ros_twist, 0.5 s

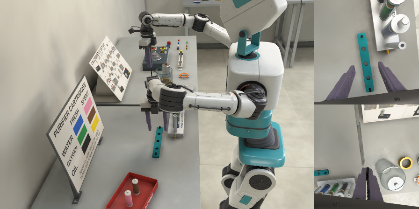R 570 -239 254, 0 -1 -100, -12 -99 1, 4. L 454 99 89, 0 -7 -100, -99 -13 1, 64. Base. Camera 136 1225 995, 22 -80 -55, -97 -23 -6

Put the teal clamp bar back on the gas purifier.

right_twist: {linear: {x: 0.000, y: 0.000, z: 0.000}, angular: {x: 0.00, y: 0.00, z: 0.00}}
right_gripper: {position: 0.000}
left_twist: {linear: {x: 0.004, y: 0.009, z: -0.068}, angular: {x: 0.11, y: 0.01, z: 0.00}}
left_gripper: {position: 0.064}
cmd_vel: {linear: {x: 0.000, y: 0.000}, angular: {z: 0.000}}
